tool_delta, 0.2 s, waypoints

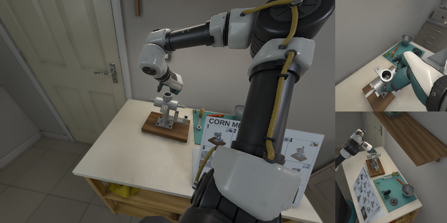R 30 275 522, -14 87 47, 96 1 27, 59, tips 15 -3 125, 15 100 125, 6 43 75, -10 40 66, -22 39 59. Base. Head -52 34. Camera 549, 5 62 78, 100 -8 0

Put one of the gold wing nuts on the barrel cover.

R518506513501497498487t500509500i500489500m500500500r500500500l500500500 B500500500
